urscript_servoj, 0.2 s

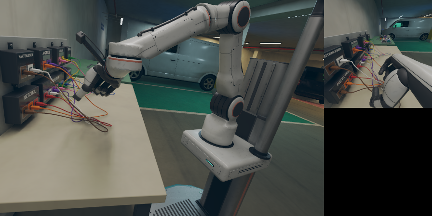R joints -4 16 106 -86 82 138, 651 -178 1003, 50 -36 -79, -43 -89 13, 29, tips 23 31 156, 23 102 158, 9 62 105, -14 57 94, -30 56 84. Torso joints 448. Base. Camera 709 496 1210, -50 -80 -31, -86 47 18
servoj([-0.0753, 0.2848, 1.8493, -1.5058, 1.4232, 2.4141])
rq_move(201)
set_thumb([0.023, 0.031, 0.156])
set_index([0.023, 0.102, 0.158])
set_middle([0.009, 0.062, 0.105])
set_ring([-0.014, 0.057, 0.094])
set_little([-0.030, 0.056, 0.084])
set_torso([0.448])
set_base([0.000, 0.000, 0.0000])

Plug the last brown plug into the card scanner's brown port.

servoj([-0.0728, 0.3222, 1.8655, -1.5091, 1.3901, 2.4729])
set_index([0.023, 0.102, 0.157])
set_base([0.000, 0.000, 0.0001])
